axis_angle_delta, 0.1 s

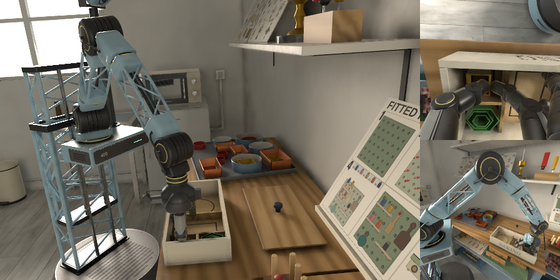R 728 -254 52, -1 2 -100, -56 83 2, 0, tips 0 -13 176, 30 95 176, 0 11 178, -30 104 173. Camera 1256 -890 604, -52 80 -30, 85 52 -6

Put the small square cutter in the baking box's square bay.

gripper: 0.1; thumb: 0.0 -0.1 -0.1; index: 0.0 0.1 0.0; middle: 0.0 0.0 -0.1; ring: 0.0 0.0 0.1
